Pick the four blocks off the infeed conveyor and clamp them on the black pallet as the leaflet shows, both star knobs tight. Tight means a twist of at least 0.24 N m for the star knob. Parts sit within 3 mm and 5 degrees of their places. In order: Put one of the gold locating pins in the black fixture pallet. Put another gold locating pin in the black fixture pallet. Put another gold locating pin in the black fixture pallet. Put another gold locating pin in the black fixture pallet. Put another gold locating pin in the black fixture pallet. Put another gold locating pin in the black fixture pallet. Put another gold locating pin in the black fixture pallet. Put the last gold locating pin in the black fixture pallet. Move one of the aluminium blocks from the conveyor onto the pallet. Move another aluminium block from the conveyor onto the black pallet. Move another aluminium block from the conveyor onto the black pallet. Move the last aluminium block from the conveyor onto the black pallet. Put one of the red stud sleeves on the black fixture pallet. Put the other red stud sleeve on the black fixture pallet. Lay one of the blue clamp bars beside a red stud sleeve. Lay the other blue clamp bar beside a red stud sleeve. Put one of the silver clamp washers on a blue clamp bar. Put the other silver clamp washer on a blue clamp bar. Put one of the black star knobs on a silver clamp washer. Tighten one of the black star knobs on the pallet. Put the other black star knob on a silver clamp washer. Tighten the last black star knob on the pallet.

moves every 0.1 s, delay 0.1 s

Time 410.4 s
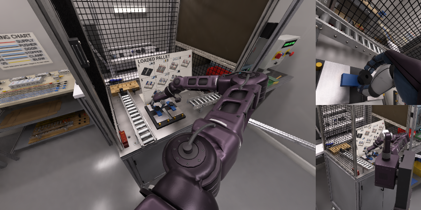C544 R502614363489599500401489509037t512514605i520563605m505563605r492536547l482535543e573550318 E440543

Rr500498506l500498505
Rr500499503l500500503
Ri500501500m500501500r500500503l500500502
Rr500500502l500500501
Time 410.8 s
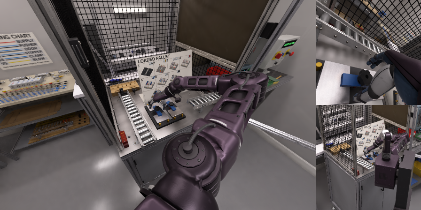C544 R502614363489599500401489509070t512498605i520581605m505581605r492535553l481534548e573550318 E440543

Rt501500500l500500501
Rr500499502l501499502
R496498500
R492497500500500501500
R491497500
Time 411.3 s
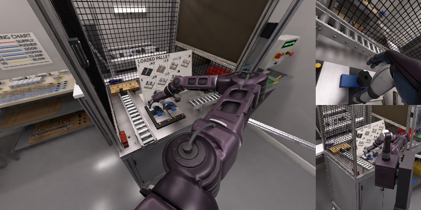C544 R501613363488599500401488509070t513498605i520581605m505581605r492533555l482533550e572550318 E440543

R491497500501500501500
R491497499501500501500
R492497499
R495498500500500501500
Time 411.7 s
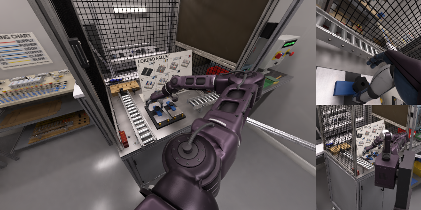C544 R498612363487599501401487509071t513497604i520581605m505581605r492533555l482533550e571550320 E440543

hold
hold
R499499499t499503500
R498499498
R493500494
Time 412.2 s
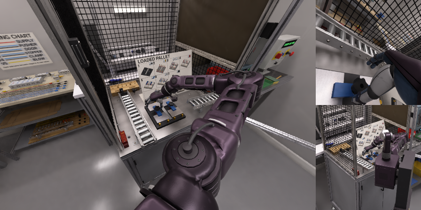C544 R497612363486599501401486509072t513496604i520581605m505581605r492533555l482533550e571550320 E440543

R489500490t499504501
R486500491
R483500494t502508502
R482500499t501511502
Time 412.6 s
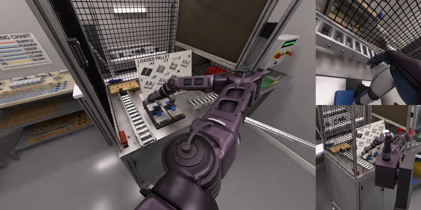C544 R493612360486599501401486509078t514490603i520581605m505581605r492533555l482533550e569550321 E440543

R483500504t498514502
R487500510t494515502
R491500514t491511501
R498500516t489506500
